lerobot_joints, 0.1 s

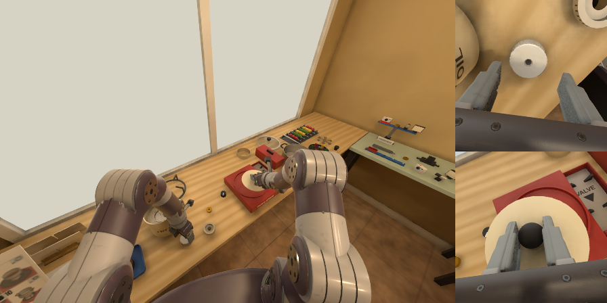R joints 21 0 50 102 129 28 28, 510 -280 214, 76 9 -64, 11 -99 0, 31. L joints -15 18 42 104 0 16 150, 361 107 76, 0 0 -100, -71 -70 0, 74. Torso joints 705. Base. Camera 25 -20 812, 76 -17 -63, -22 -98 0
{"right_j1.pos": 21.5, "right_j2.pos": -0.2, "right_j3.pos": 50.4, "right_j4.pos": 102.0, "right_j5.pos": 129.5, "right_j6.pos": 27.8, "right_j7.pos": 28.4, "right_grip.pos": 33, "left_j1.pos": -15.2, "left_j2.pos": 18.0, "left_j3.pos": 41.5, "left_j4.pos": 104.5, "left_j5.pos": -0.3, "left_j6.pos": 16.2, "left_j7.pos": 150.1, "left_grip.pos": 79, "t1.pos": 705.1, "forward.pos": 0.0, "left.pos": 0.0, "turn_left.pos": 0.0}

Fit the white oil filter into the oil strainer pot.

{"right_j1.pos": 21.5, "right_j2.pos": -0.2, "right_j3.pos": 50.4, "right_j4.pos": 102.0, "right_j5.pos": 129.5, "right_j6.pos": 27.8, "right_j7.pos": 28.4, "right_grip.pos": 0, "left_j1.pos": -14.8, "left_j2.pos": 22.4, "left_j3.pos": 42.8, "left_j4.pos": 101.5, "left_j5.pos": -0.3, "left_j6.pos": 13.5, "left_j7.pos": 149.8, "left_grip.pos": 79, "t1.pos": 705.1, "forward.pos": -0.1, "left.pos": -0.1, "turn_left.pos": 0.0}
